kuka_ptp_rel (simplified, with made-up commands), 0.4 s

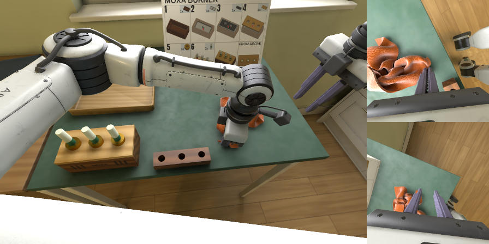R joints 92 57 -85 95 -89 92 -78, 498 -314 931, 6 3 -100, -89 -44 -7, 40. L joints 85 -4 -98 84 81 -81 -9, 404 -102 817, 8 -2 -100, -99 15 -8, 3. Torso joints 324. Base. Head 6 55. Camera 141 8 1282, 57 6 -82, 11 -99 0

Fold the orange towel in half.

R: PTP_REL {A1 0.05, A2 0.03, A3 0.01, A4 0.19, A5 -0.01, A6 0.05, A7 0.16}
L: PTP_REL {A1 1.89, A2 1.75, A3 2.13, A4 2.77, A5 1.81, A6 -2.35, A7 2.50}
L: GRIP(0.0)
